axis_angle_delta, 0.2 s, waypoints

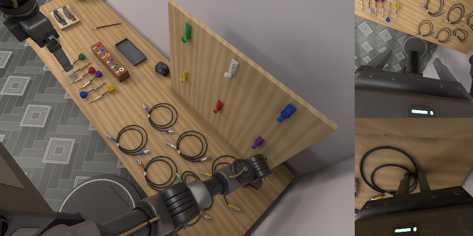R 604 -459 12, 0 -2 -100, 18 -98 1, 23. L 370 112 515, 0 0 -100, 0 -100 0, 110. Base. Camera 295 -382 941, 33 30 -90, 68 -73 1

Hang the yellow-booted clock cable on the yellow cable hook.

right position: -0.1 -0.1 -0.2; rotation: -0.89 0.42 -0.16 0.3; gripper: 1.8
left position: 0.1 0.0 -0.1
base: 0.0 0.0 0.0
